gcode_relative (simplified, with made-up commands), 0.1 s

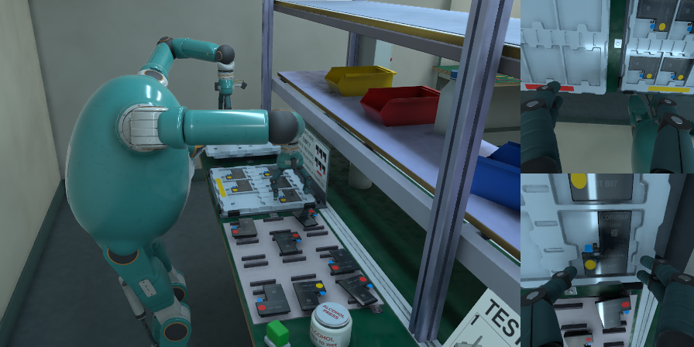R 474 -50 43, 6 -4 -100, 100 3 6, 89, tips 0 -53 146, 12 54 146, -12 51 146. L 315 318 211, 0 1 -100, 0 -100 -1, 126, tips 0 75 145, 12 -74 147, -12 -74 147. Base. Camera 47 -1344 709, 22 89 -40, 97 -23 1

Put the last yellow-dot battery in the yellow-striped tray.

T1 G91 G1 X-3.1 Y-15.0 Z7.3 A0.7 B1.0 C5.9 S87.3
T1 M100 (thumb) 0.0 1.4 -0.5
T1 M100 (index) 0.0 -1.0 0.2
